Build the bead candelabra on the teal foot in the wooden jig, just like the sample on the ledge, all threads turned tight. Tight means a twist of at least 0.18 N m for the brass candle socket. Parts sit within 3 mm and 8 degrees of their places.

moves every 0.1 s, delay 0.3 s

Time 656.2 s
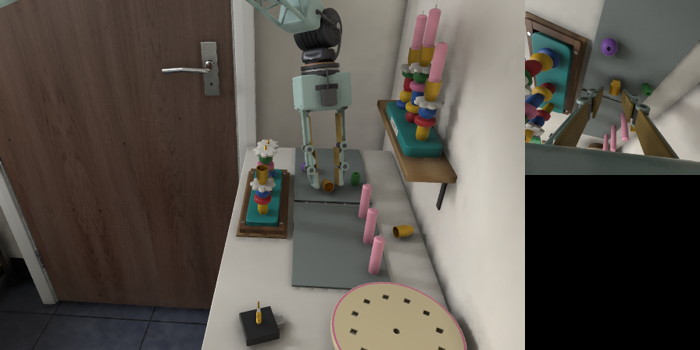C533 R537636460506596472598500518047e454492422

R501495500521500505500
R502495499521500505500
R502495499521501505500
R501495500521501504500
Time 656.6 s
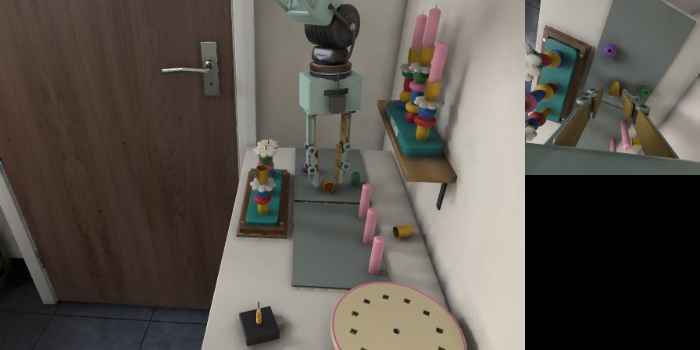C533 R537634460501600499598499519047e458479408

R501497500521500504500
R502495499521500504500
R503494497520500504500
R503496498516500504500
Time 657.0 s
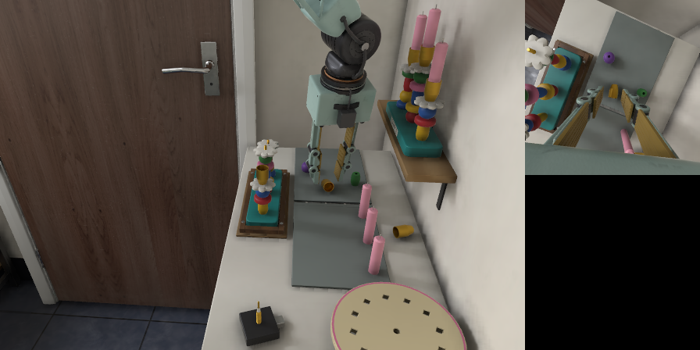C533 R537633460496597524598499518047e463473395

R502500499511500503500
R501501500506499502500
hold
R501500501501500500500
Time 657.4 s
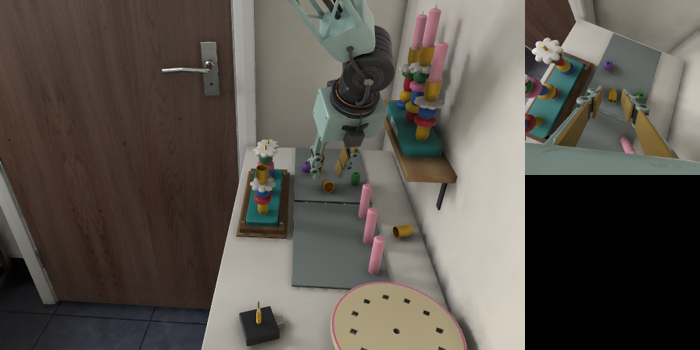C533 R538631459492589546598500518047e468474385

hold
R500500500
R500502499
R500511500500501500500
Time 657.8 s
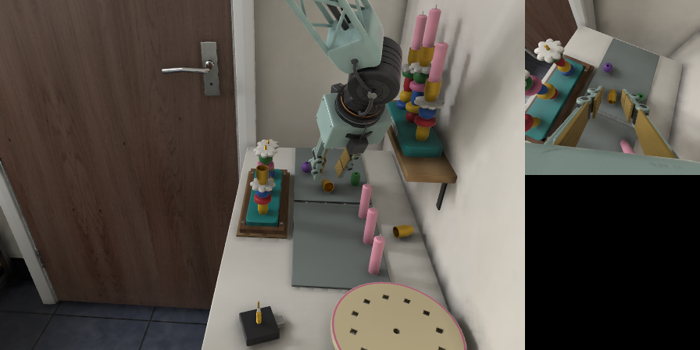C533 R538631459491587549598500518047e469475384

R501521500
R501522500500501500500
R500515500
R500506500
